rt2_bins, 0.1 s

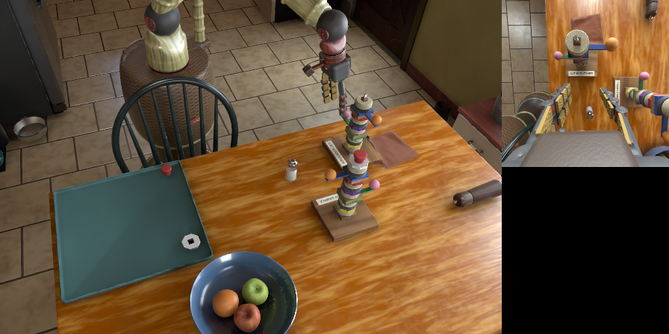R 721 206 280, 7 20 -98, 96 -29 1, 63. Base. Camera 1381 -679 1130, -53 43 -73, 63 78 1

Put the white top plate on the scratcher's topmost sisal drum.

0 127 110 121 128 128 129 137 128 128 128
